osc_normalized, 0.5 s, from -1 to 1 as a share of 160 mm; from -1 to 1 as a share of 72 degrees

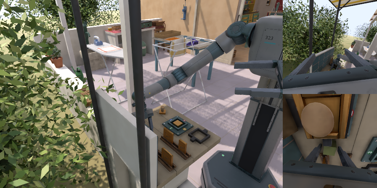R 657 -403 809, 7 33 -94, -98 19 0, 70. L 566 20 1322, 50 -86 -12, -81 -51 30, 128. Camera 1176 265 1583, -52 -70 -49, -79 61 -4

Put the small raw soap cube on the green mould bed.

[0.000, 0.000, 0.000, 0.000, 0.000, 0.000, 0.30, 0.000, 0.000, 0.000, 0.000, 0.000, 0.000, -1.00]
